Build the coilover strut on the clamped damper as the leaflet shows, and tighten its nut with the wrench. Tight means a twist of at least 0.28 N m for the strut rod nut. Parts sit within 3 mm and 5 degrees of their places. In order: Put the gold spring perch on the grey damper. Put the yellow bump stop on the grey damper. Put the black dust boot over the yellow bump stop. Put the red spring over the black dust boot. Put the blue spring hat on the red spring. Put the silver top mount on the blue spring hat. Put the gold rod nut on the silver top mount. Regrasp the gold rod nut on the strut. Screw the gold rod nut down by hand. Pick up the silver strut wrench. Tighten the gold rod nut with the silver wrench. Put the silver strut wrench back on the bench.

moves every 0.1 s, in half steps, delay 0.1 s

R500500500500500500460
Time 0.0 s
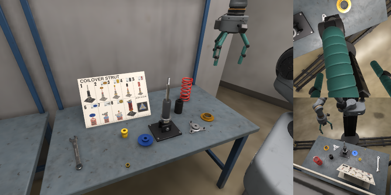C531 R591556430500600499575500566128e599464374

R500512503500502500460
R502530507501506498460
R504552517501512496460
R505574522501516496467
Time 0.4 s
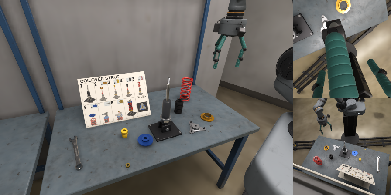C531 R591560431501600500577499564111e598465376

R506590526501518496500
R508596528502520494500
R508598528504522493500
R508600528504522493500
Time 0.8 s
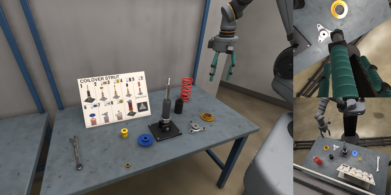C531 R592580437505600499585496552083e596471387

R507600529505522494500
R508598531505520494500
R508598531505520494500
R508598531505522494500
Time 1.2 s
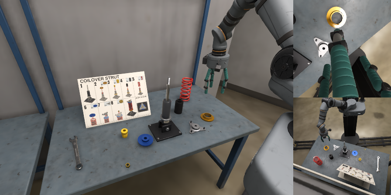C531 R594602443510599500592491538083e592484400

R507600529507522495500
R507600529508520494500
R508594528508520494500
R506588526507518495500
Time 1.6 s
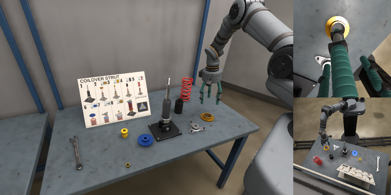C531 R595624448515599501596486522083e590502410

R506572524507514495500
R504550517505510497500
R502528510504506498500
hold
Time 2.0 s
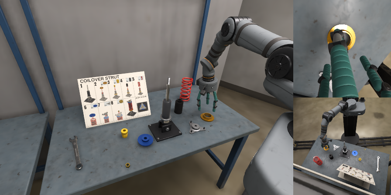C531 R596638452518598501598482512083e588517415

hold
hold
R502504501
R500520500
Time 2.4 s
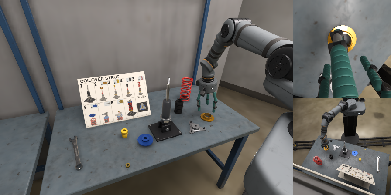C531 R596638453518598502598482511083e588518415

R498538499
R496550499
R496556499
R497550500
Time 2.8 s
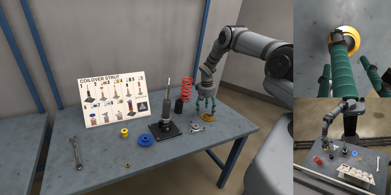C531 R596647452518598502598482511083e587525416

R499538502
R499520502
R500506500
hold
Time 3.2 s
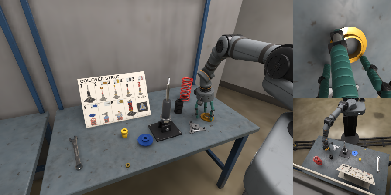C531 R595654452518598502598482511083e587533416

hold
R500500500500500500483
hold
hold
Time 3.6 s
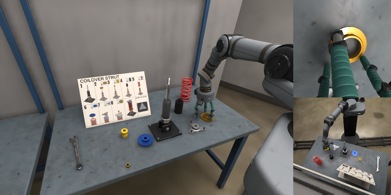C531 R596654452518598502598482511080e587533416

hold
hold
hold
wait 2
R499482502
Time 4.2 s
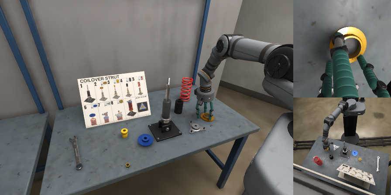C531 R596654452518598502598482511068e587533416

R496458499
R484432494
R470416485
R456408481498500499500
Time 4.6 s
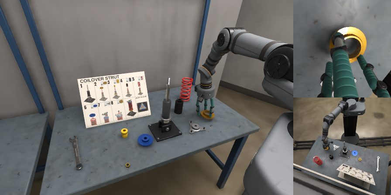C531 R594645452518598503598482511068e586524415

R448410477
R444410476
R445410475
R445410475
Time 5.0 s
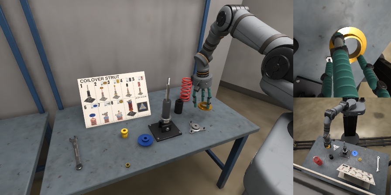C531 R584626447518598503598482512068e579505410

R443410475e474438460
R443410475
R445412475
R444412476
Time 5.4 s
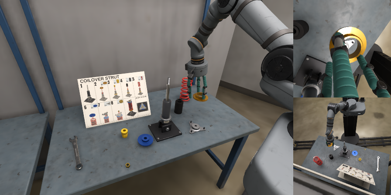C531 R572606442518598503598482511068e573490401

R443410475
R444410476
R444410476
R444410476
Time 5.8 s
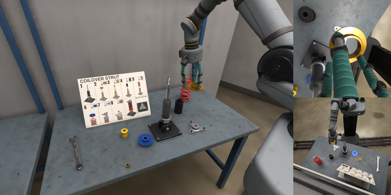C531 R561589438518598503598482511068e568479391

R443412478
R440416475
R432422472
R422436468
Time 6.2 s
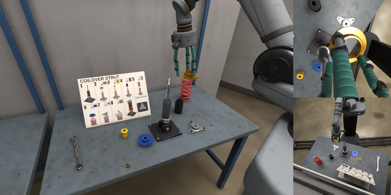C531 R548567432518598503598482511068e563473382

R412454465
R410480463
R416502466
R440516475
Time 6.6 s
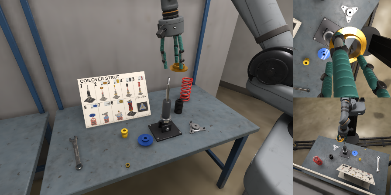C531 R530557424518598502598481511068e553473377

R466520487
R487512497
hold
R500500500
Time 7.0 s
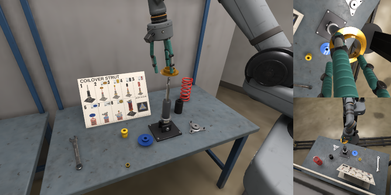C531 R521561420519598502598481511068e547475376

hold
hold
R502518501
R503538503
R505556504500500497500
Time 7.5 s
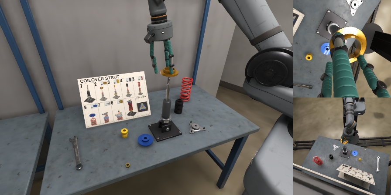C531 R521562420518598502598481511068e547475376

R503566505501500496500
R500574503501500493500
R499580502
R497584500501500496500
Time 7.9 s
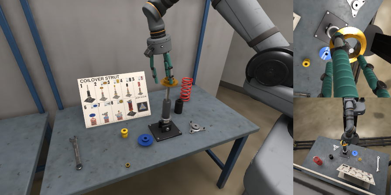C531 R522576421522598502597478511068e543481380

R500582500502500494500
R500568500501500496500
R499554502500500497500
R499542502
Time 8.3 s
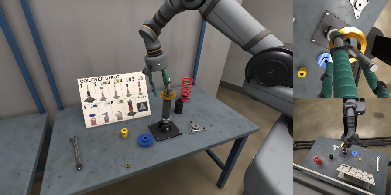C531 R522594421526596503596474511068e537489384

R500536500
R500534500
R500536500
R502544501
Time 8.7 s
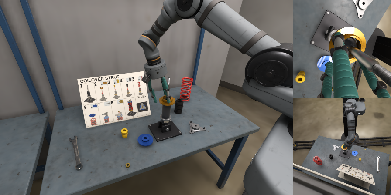C531 R521603421527596502596473511068e535495386

R500550500
R500552500
R500554500
R499554502
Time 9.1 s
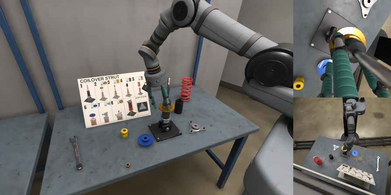C531 R522614421527596502596473511068e533501388

R499552502
R500546500
R500536500
R500520500
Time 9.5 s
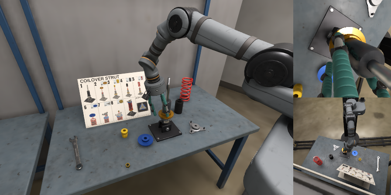C531 R522624421527596502596473511068e530510390

hold
hold
R500500500500500500500
hold
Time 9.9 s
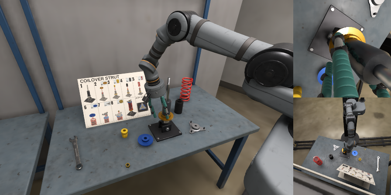C531 R522627421527596502596473511068e530512391

hold
hold
R500500500500500500518
R499502502
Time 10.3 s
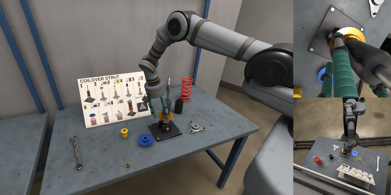C531 R522627421527596502596473511068e530512391

R499502502502498501500
hold
hold
hold
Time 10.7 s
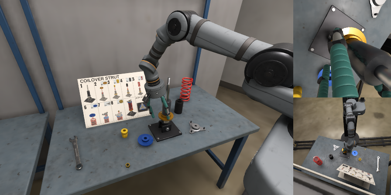C531 R522627421526596503596474511086e530511391

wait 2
R498492499
R493476499
R483454499
R473434495
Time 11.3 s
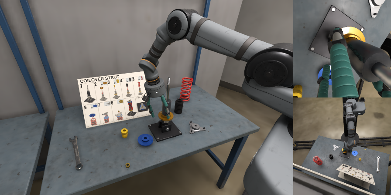C531 R521625421526596503596474511086e530510390

R457428492
R435440487499500507500
R416464481498500512500
R403494478497500516500
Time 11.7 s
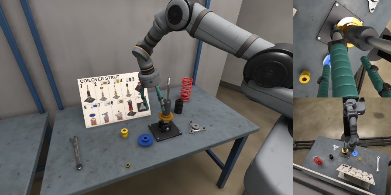C531 R513612420525597503596475512086e528502385

R396514475499500517500
R394520476499502517500
R396520477497500519500
R403518478497500519500
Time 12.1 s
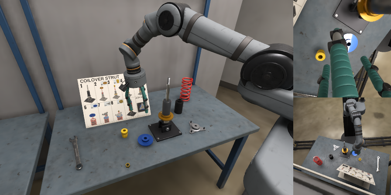C531 R490612414513599501599487511086e520508381

R415516480500500516500
R438512487500500513500
R461508493501500508500
R483504499500500506500
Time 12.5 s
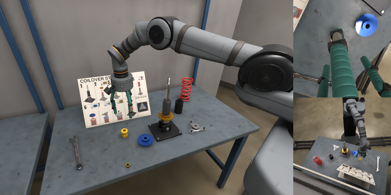C531 R473615409503600500599497512086e514516377

hold
R500500503
hold
hold
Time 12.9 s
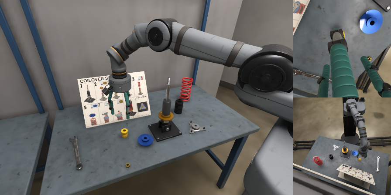C531 R470616408500600500599500512086e513516377

R500502500
R500514500e502514501
R500532500e500530500
R500546500e500542500
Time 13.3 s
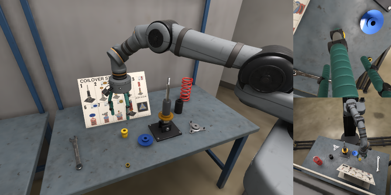C531 R470618408500600500599500512086e513518377

R500546500e500544500
R500542500e500542500
R500540500e500542500
R500532500e501536498
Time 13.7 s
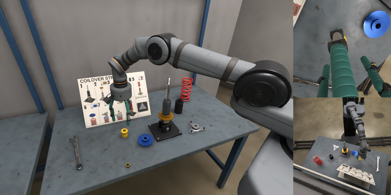C531 R470628408500600500599500512086e513527377

R500518500e500522500
hold
R500498500
hold
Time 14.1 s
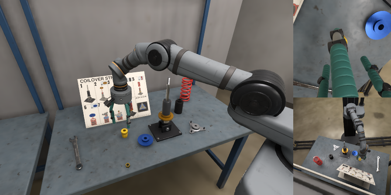C531 R470631408500600500599500512086e513532377

hold
R500518500500500500466
R500536500
R500546500
